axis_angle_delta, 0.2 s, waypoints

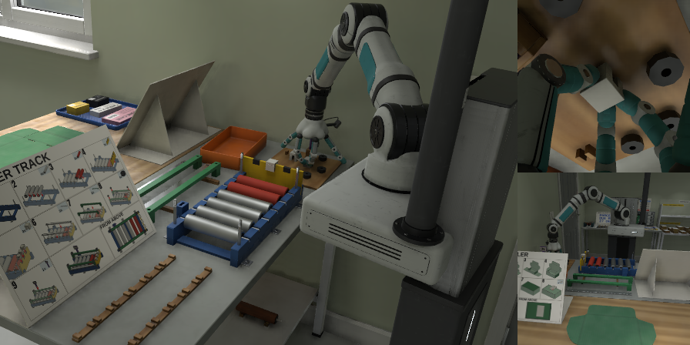R 516 -448 33, 0 0 -100, -16 99 0, 23, tips 0 -20 146, 109 -35 133, 9 17 145, -9 17 145, -111 -36 130. Base. Camera -289 1046 756, 51 -75 -42, -81 -58 7

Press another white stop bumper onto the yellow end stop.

position: 0.0 0.0 0.0; gripper: 0.8; thumb: 0.0 3.0 -2.2; index: 0.4 -0.1 -0.4; middle: -1.0 -2.5 -1.6; ring: 0.8 -2.4 -1.5; little: 0.0 0.0 0.0
